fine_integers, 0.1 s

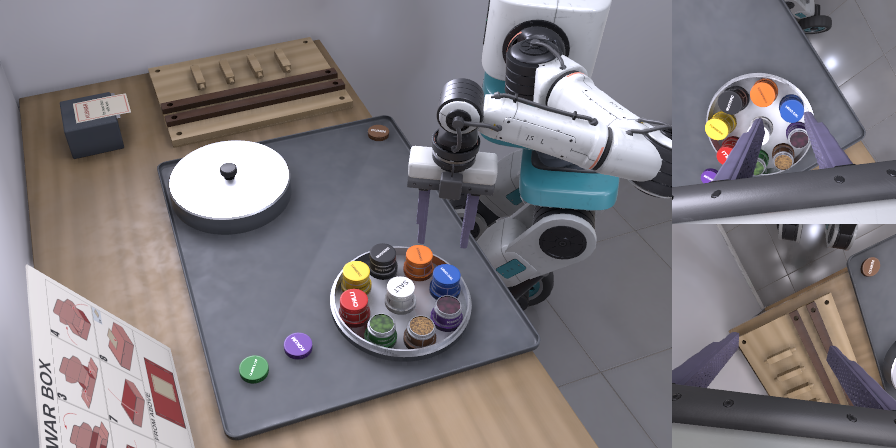R 514 -107 253, 0 0 -100, 0 100 0, 128. L 151 515 134, 1 -1 -100, -100 -9 0, 58. Base. Camera 100 1378 983, 19 -69 -69, -97 -25 -1
51406,-10668,25335,-14,31406,11,12800,15083,51540,13411,23168,-21165,173,5788,0,0,0

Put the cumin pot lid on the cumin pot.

51426,-10671,25280,-4,31410,11,12800,17162,50652,13010,22681,-21646,476,5788,-8,0,3
